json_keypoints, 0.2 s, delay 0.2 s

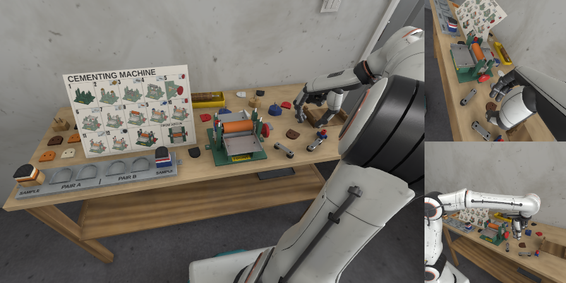R 493 -287 143, -3 -1 -100, 76 65 -3, 34, tips 21 39 177, 34 94 178, 9 94 178, -14 57 94, -30 56 84. Base. Head -10 46. Camera 20 142 589, 69 -12 -72, -17 -99 0
{"arm": {"points": [496.8, -285.2, 263.3, 472.8, -304.2, 144.3, 513.7, -269.5, 142.6], "thumb": [21.0, 38.9, 176.7], "index": [33.6, 93.9, 177.6], "middle": [9.1, 93.8, 178.1], "ring": [-13.9, 57.3, 93.6], "little": [-30.3, 55.8, 84.3]}, "base": [0.0, 0.0, 0.000], "head": [-0.170, 0.799]}

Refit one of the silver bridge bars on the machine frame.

{"arm": {"points": [482.1, -345.6, 202.9, 459.3, -359.7, 83.0, 505.0, -331.9, 82.9], "thumb": [21.1, 39.1, 176.5], "index": [33.6, 94.5, 177.6], "middle": [9.1, 93.9, 178.2], "ring": [-14.0, 57.3, 93.8], "little": [-30.2, 55.9, 84.0]}, "base": [-0.2, 0.2, 0.000], "head": [-0.167, 0.799]}
